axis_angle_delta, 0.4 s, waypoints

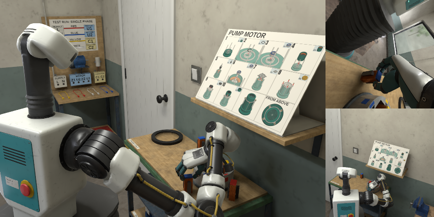R 427 -271 87, 26 30 -92, -59 80 9, 34, tips 15 22 124, 24 70 125, 7 71 125, -10 40 66, -21 39 60. Base. Camera -445 -608 693, 84 43 -33, 45 -89 -1

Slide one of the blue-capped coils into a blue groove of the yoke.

position: 0.0 0.0 -0.2; rotation: -0.65 -0.12 -0.75 0.1; gripper: 2.7; thumb: 0.0 0.6 0.0; index: 0.0 -0.3 0.0; middle: 0.0 -0.3 0.0; ring: 0.0 0.0 0.0; little: 0.0 0.0 -0.1
base: 0.0 0.0 0.0
